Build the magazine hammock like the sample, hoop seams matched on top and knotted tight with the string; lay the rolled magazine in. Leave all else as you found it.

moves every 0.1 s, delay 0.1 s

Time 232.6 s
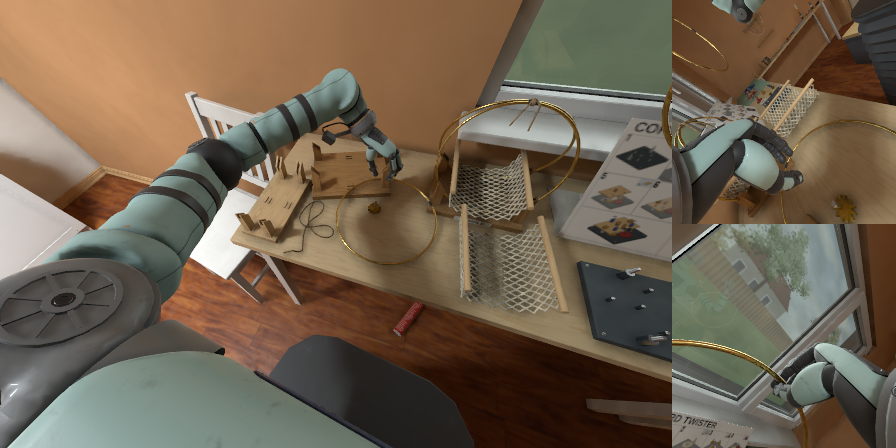C556 R638497307546579541559438551000t511539603i518542605m503540604e618543248 L523605356508600495411509545021t513477605i518444605m504444605e442569327 E524549

B510537501
B507527501
B504516500
hold
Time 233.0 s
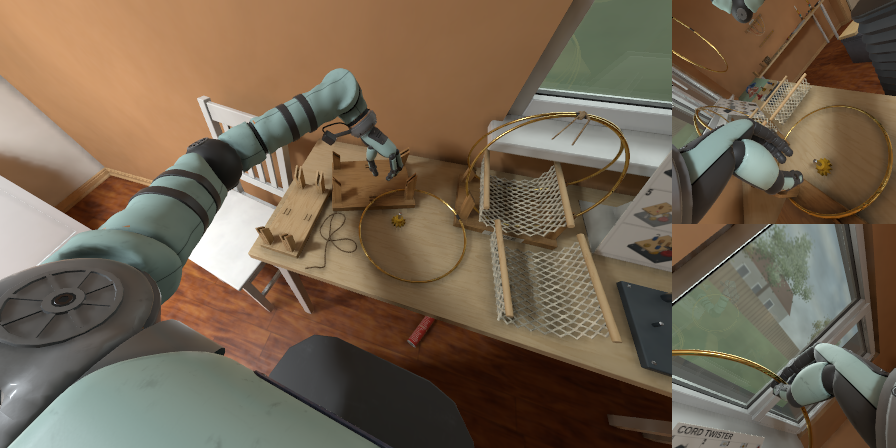C556 R638497307547578541559438551000t511539603i518542605m503540604e619543247 L524605356509600495411510545021t513477605i518444605m504444605e443569327 E524549

hold
hold
hold
hold
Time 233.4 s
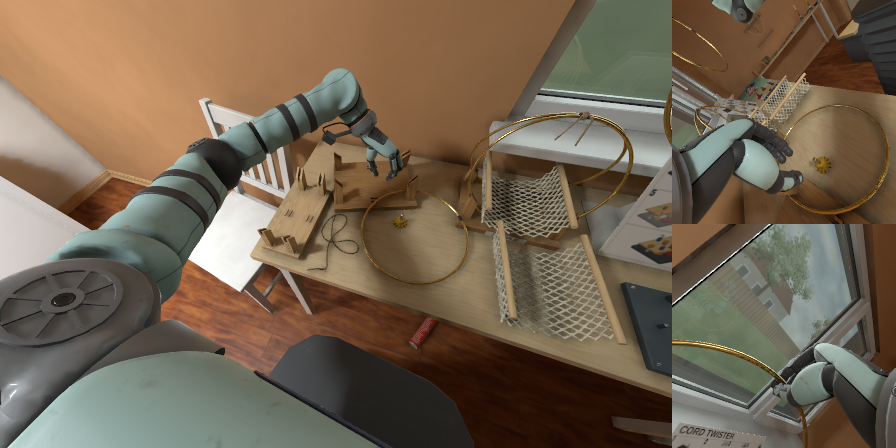C556 R638497307546578541560438551000t511539603i518542605m503540604e617544249 L523605356508600496411509545021t513477605i518444605m504444605e442569328 E524549

hold
hold
hold
hold
